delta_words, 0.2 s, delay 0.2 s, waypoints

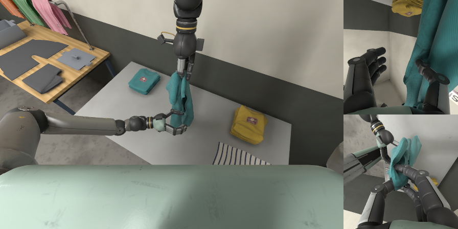R 42 343 367, 0 98 -21, 33 20 92, 0, tips 0 3 140, 23 -6 142, 0 15 150, -23 -7 141. L 54 565 285, 100 4 9, -9 1 100, 67, tips 0 43 145, 23 -41 147, 0 -41 147, -23 -41 147. Base. Head 0 60. Camera 1645, 0 87 49, 100 0 0

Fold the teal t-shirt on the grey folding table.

R left 1 away 1 cw 1t500511493i500500500m500476490r500500500 L down 11 away 1 tipaway 0 open 1t500500500i500500500m500500500r500500500 B500500500 E500499
